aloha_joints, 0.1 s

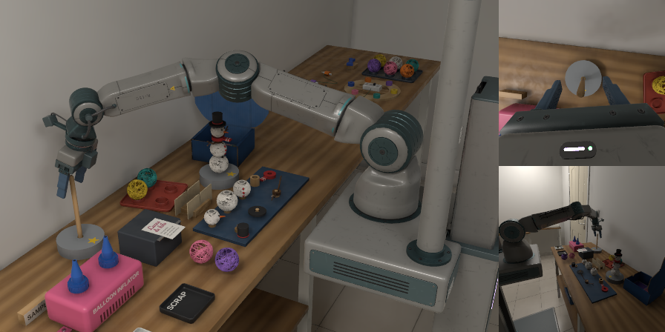R joints 2 72 61 53 111 -64 37, 771 254 179, 31 6 -95, 18 -98 -1, 72. Torso joints 589. Base. Camera -260 1284 952, 41 -79 -46, -89 -46 -1
[0.032, 1.264, 1.071, 0.932, 1.933, -1.114, 0.649, 0.65, 0.589, 0.000, 0.000, 0.000]

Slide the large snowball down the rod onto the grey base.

[0.038, 1.228, 1.088, 0.930, 1.952, -1.149, 0.637, 0.65, 0.589, 0.000, 0.000, 0.000]
